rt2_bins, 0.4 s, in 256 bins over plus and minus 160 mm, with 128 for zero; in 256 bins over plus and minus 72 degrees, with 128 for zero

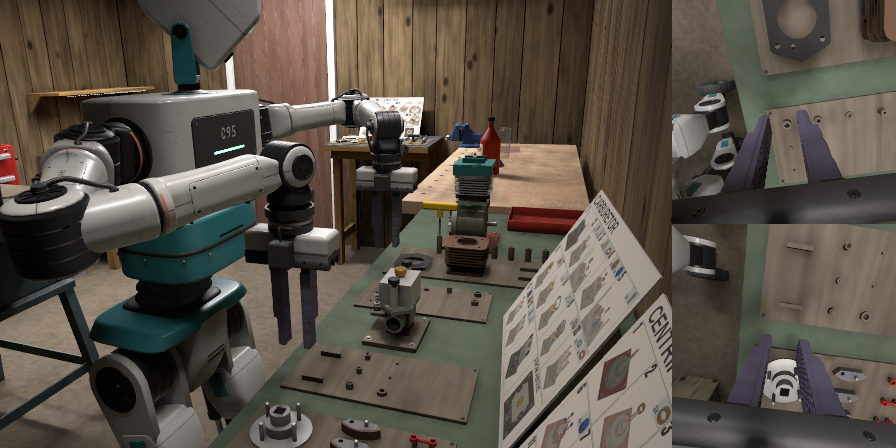R 385 -215 95, 0 0 -100, 100 3 0, 29. L 373 264 96, 0 0 -100, 100 2 0, 30. Base. Camera 732 -863 480, -38 88 -28, 92 39 -3

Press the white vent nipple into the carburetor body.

1 128 128 128 128 128 128 198 128 128 128 128 128 128 196 128 128 128
